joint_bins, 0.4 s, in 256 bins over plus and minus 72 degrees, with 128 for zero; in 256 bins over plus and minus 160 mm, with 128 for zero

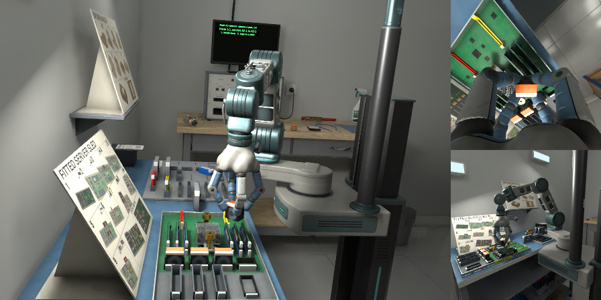R joints 23 -92 20 94 0 67 -25, 360 303 120, 0 -1 -100, -6 100 -1, 37, tips 0 -29 156, 29 0 157, 0 28 157, -28 0 157. Torso joints 570. Base. Camera 513 1277 486, -12 -97 -22, -99 11 7

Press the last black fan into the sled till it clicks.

108 139 145 111 128 128 84 36 128 128 128 128 128 128 128 128 128 128 128 128 128 128 128 128
